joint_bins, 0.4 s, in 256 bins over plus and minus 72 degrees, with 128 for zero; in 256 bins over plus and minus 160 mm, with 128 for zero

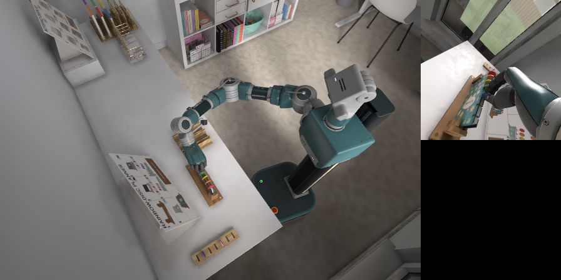R joints 69 43 -61 80 117 -81 -75, 561 -102 924, 6 22 -97, -26 95 19, 0, tips 15 40 124, 23 54 125, 6 54 125, -10 40 62, -21 39 56. Torso joints 627. Base. Camera 633 310 1990, -13 -44 -89, -95 32 -1

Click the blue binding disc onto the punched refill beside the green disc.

130 128 128 128 129 127 129 0 128 128 128 128 128 128 128 128 128 128 128 126 127 128 126 128 128 128 128
